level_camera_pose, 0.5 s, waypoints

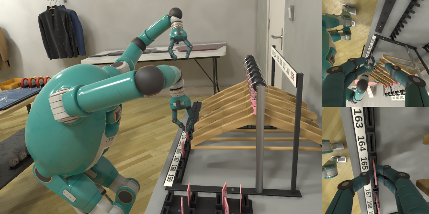R 58 493 1111, 15 99 -4, 96 -15 -23, 0, tips 0 -9 145, 12 6 147, -12 7 146. L 78 242 1423, 2 84 -54, 100 1 6, 42, tips 0 30 145, 12 -29 147, -12 -29 146. Base. Camera 547, -3 33 94, 99 10 0
R515623528515599496596485477000t500500500i500500500m500500500 L519561606502584446600501506042t500500500i500500500m500500500 B500500500

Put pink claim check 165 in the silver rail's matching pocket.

R515627528515599496596485477000t500504499i500497499m500497499 L519561606502584446600501506041i500501500
